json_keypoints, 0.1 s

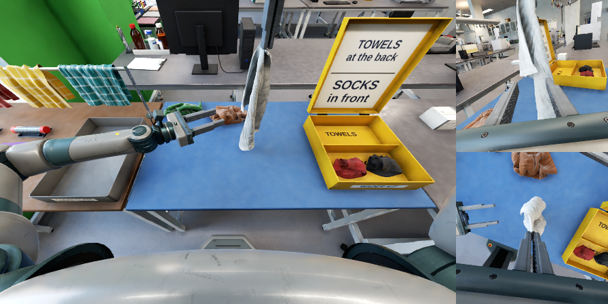R 616 -106 487, 0 0 -100, 26 -97 0, 5. L 567 44 263, 49 -86 -9, -87 -50 1, 56. Base. Head 0 54. Camera 128 1 654, 58 0 -81, 0 -100 0
{"right": {"points": [616.4, -106.6, 606.8, 612.8, -94.3, 486.9, 619.2, -118.4, 486.8]}, "left": {"points": [508.0, 147.5, 273.8, 534.3, 24.8, 263.5, 600.4, 62.7, 263.1]}, "base": [0.0, 0.0, 0.000], "head": [0.000, 0.949]}

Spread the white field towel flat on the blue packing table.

{"right": {"points": [616.4, -106.5, 606.9, 612.9, -94.6, 486.9, 619.0, -117.8, 486.9]}, "left": {"points": [507.8, 147.8, 273.5, 534.1, 25.1, 263.2, 600.2, 63.0, 262.8]}, "base": [0.1, -0.2, 0.000]}
